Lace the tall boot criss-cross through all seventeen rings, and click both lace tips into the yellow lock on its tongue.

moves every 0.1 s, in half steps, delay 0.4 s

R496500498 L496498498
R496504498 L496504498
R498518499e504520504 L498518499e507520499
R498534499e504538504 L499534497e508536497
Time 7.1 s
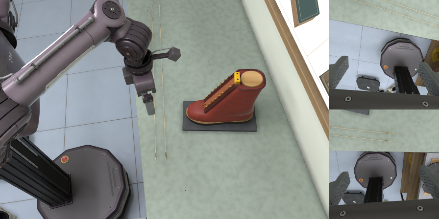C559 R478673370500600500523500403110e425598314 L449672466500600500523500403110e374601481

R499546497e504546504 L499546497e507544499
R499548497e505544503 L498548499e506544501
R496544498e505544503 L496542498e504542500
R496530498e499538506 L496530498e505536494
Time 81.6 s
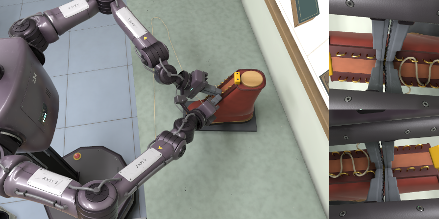C559 R535727401559531574549413498002e450674295 L537728405587549493451587503003e438671476

hold
hold
hold
hold
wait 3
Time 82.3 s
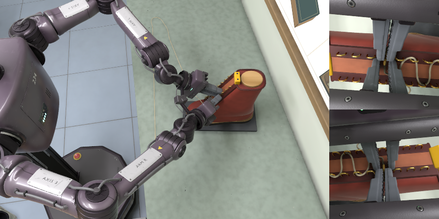C559 R535727401559531574549413498002e450674295 L537728405587549493451587503013e438671476

hold
L491496500e502492496
L481490502
R496498496 L475484501
R496498487 L472484502
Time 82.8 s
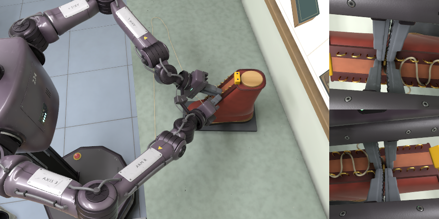C559 R535727401559531574549413498002e450674295 L537728405587549493451587503008e438671476

R496496480 L478486500500500500508
R496496480
R496496480 L496498498500502500500
R498496481 L498500499498504499500
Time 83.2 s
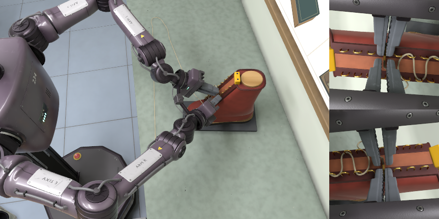C559 R535727400559531574549413498002e449674295 L533726406587549493451587503008e436669477

R498494481e498496495 L497498501497504501500
R496494480e498494495 L496496500497504501500
R496494480 L496496500496506498500
R497496479 L496498500496508500500
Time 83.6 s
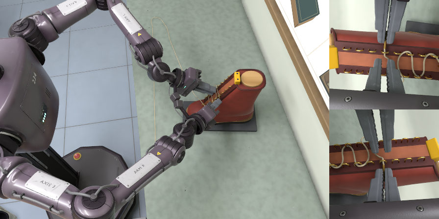C559 R535727396559531574549413498002e448673292 L531725406587549492451587503012e435669479

R498492481500504504500 L496496498496510500500
R495490488500510518500 L496498498494512499500
R492488494498512526500 L496498494493512501500
R493488492497514528500 L496494489493514501500
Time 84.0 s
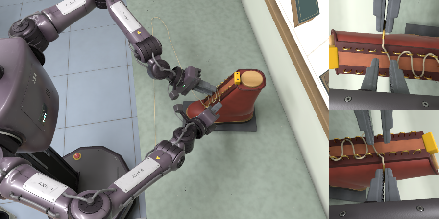C559 R535726392559531574549413497002e447672289 L531725406587548488451587503016e434669481

R493490492499514529500 L499490479493512501500
R493490492499514529500 L502488465494510499500
R493490492497514528500e505474516 L504488457496508500500e518494478
R495490493497514528500e504472518 L503488459497506501500
